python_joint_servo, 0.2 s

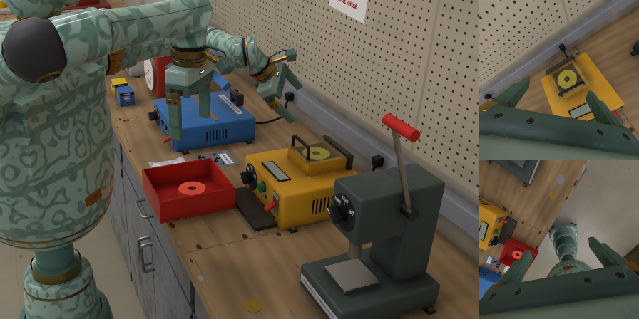R joints 126 11 -101 87 -91 107 -142, 409 -9 424, 0 0 -100, 0 -100 0, 110. L joints 74 73 -67 118 82 -114 76, 480 459 314, 50 48 -72, 13 -87 -48, 110. Torso joints 473. Camera 870 -902 861, -33 83 -46, 92 38 2
right.servo_j([2.205, 0.200, -1.770, 1.521, -1.583, 1.873, -2.487])
right.gripper.move(0.110)
left.servo_j([1.286, 1.282, -1.162, 2.053, 1.426, -1.987, 1.328])
left.gripper.move(0.110)
torso.move(0.473)

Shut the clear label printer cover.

finish()
